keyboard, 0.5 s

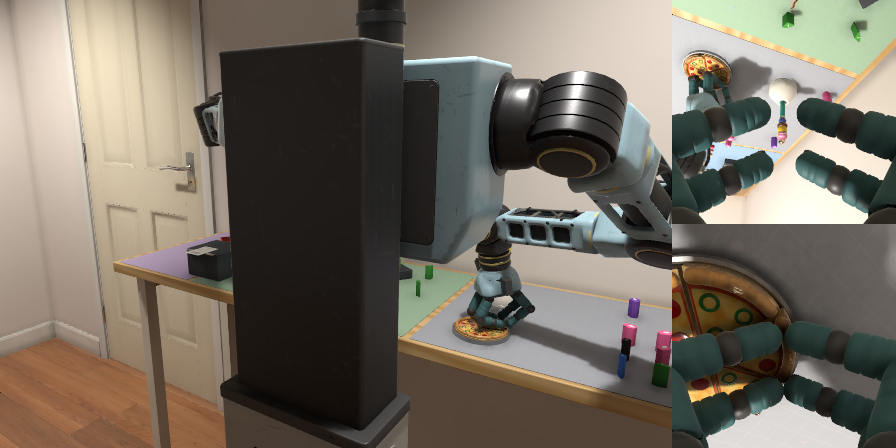R 330 435 947, 18 98 3, 98 -18 13, 1, tips 19 -9 108, 19 8 109, -19 7 109, -19 -8 108. L 120 153 1158, 37 93 -8, 20 0 98, 12, tips 19 14 108, 19 -15 109, -19 -14 109, -19 15 110. Base. Camera 1245, 0 22 97, 100 1 0

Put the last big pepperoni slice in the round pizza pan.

R> j1 z3 thumb 0 -4 1 index 0 8 4 middle 0 5 2 ring 0 -6 2
